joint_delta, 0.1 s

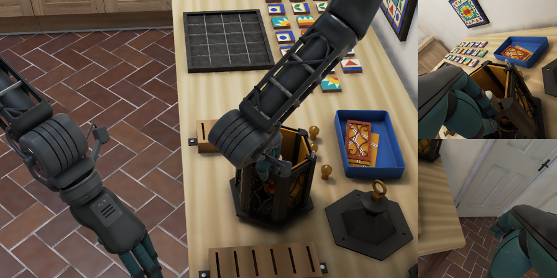R joints -45 15 0 119 13 -35 -4, 265 -259 1005, 1 0 -100, 98 17 1, 96, tips 15 -12 123, 21 106 124, 4 106 125, -13 107 122. L joints 52 2 -122 75 74 -92 -154, 244 73 957, -2 8 -100, 43 -90 -8, 0, tips 15 -39 124, 23 -53 126, 7 -53 125, -10 -42 56. Torso joints 701. Base. Camera 733 -499 1752, -55 47 -69, 65 76 0

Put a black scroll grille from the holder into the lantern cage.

R500500500501500500500500 L499499500496499502498501t500502500i500498500m500498500r500500501 B500500500
